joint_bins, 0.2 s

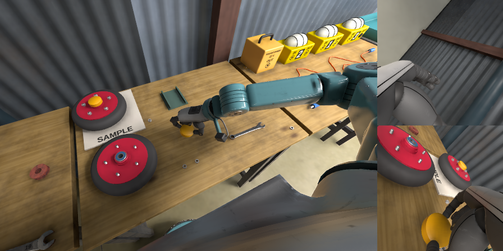R joints 69 62 -88 128 42 -43 33, 423 -161 69, 10 4 -99, 70 71 10, 28, tips 17 18 108, 16 77 107, 7 45 63. L joints 32 99 21 133 34 -80 145, 434 438 631, 100 -9 2, -8 -96 -26, 96, tips 15 12 123, 21 -106 124, 4 -106 125. Torso joints 308. Base. Head -25 54. Camera 134 -31 534, 53 -25 -81, -42 -91 0

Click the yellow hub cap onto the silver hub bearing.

110 121 141 144 78 122 159 33 128 128 128 128 128 128 128 128 128 128 127 128 128 128 128 127 255 128 128 128 128 128 128 128 128 128 128 128 128 128 128 128
